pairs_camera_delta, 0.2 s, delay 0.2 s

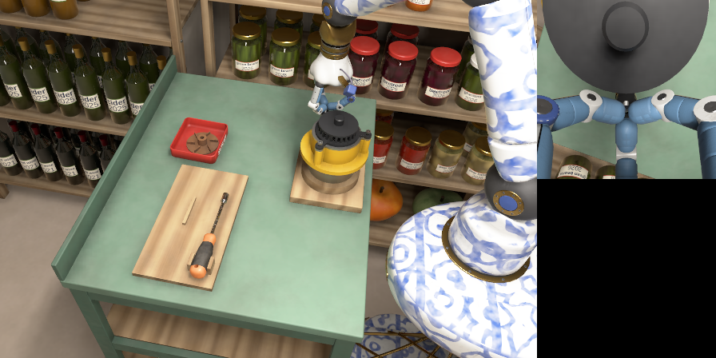R 132 -163 1118, -3 67 74, -98 -16 10, 5, tips 0 -10 132, 9 5 132, -9 5 132. Base. Camera 879, 3 -68 -73

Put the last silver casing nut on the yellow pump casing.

position x=-1 y=+4 z=+4 grip=-5 thumb thumb_x=+0 thumb_y=+3 thumb_z=-2 index index_x=-4 index_y=-2 index_z=-2 middle middle_x=+3 middle_y=-3 middle_z=-2 | base forward=+0 left=+0 turn_left=+0.0
